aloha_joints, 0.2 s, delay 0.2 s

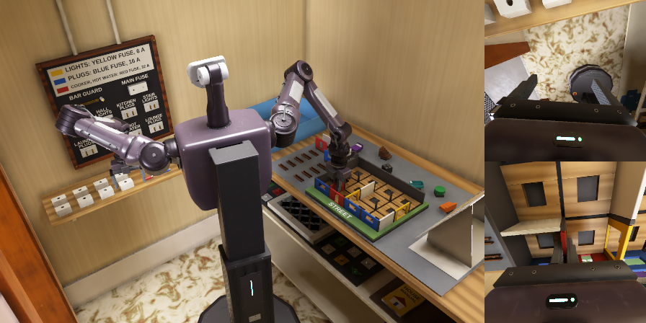R joints 113 31 124 120 41 -2 21, 162 -512 57, -1 0 -100, -96 -27 1, 5. L joints -45 129 21 108 -53 16 136, 443 351 151, 0 0 -100, 0 -100 0, 110. Torso joints 750. Base. Camera -1098 226 1189, 80 -20 -56, -30 -95 -8
[-0.791, 2.245, 0.369, 1.891, -0.923, 0.274, 2.371, 1.00, 1.974, 0.535, 2.161, 2.087, 0.707, -0.042, 0.372, 0.05, 0.750, 0.000, 0.000, 0.000]

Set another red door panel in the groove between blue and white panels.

[-0.790, 2.244, 0.369, 1.892, -0.924, 0.273, 2.371, 1.00, 1.962, 0.554, 2.173, 2.075, 0.710, -0.052, 0.364, 0.00, 0.750, 0.000, 0.000, 0.001]
